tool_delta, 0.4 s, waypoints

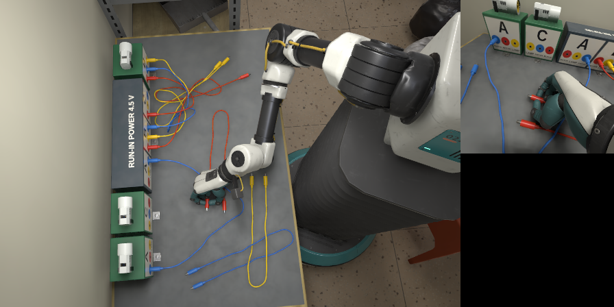R -69 1087 164, -3 88 -47, -100 0 6, 0, tips 18 36 106, 19 57 108, 7 44 70, -10 40 62, -21 40 56. Base. Camera 1094, 0 96 29, 100 0 0

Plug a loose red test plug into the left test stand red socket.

R542510451496499515500t502512493i503487492m500500495r500500496l501501497 B500500500
